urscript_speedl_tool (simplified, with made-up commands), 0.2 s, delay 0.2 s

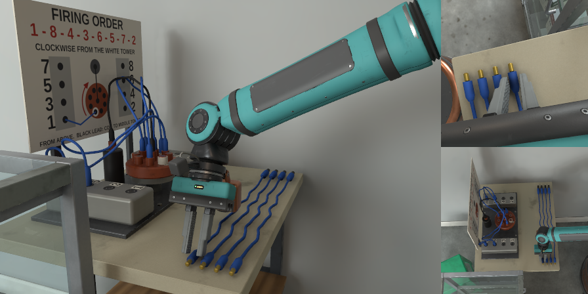R -46 321 593, -15 90 -40, -94 0 35, 18. Camera 1142, 0 22 97, 100 0 0

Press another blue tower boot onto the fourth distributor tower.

speedl(in_tool([0.000, -0.002, 0.003, 0.00, -0.02, 0.00]), a=5)
rq_move(213)
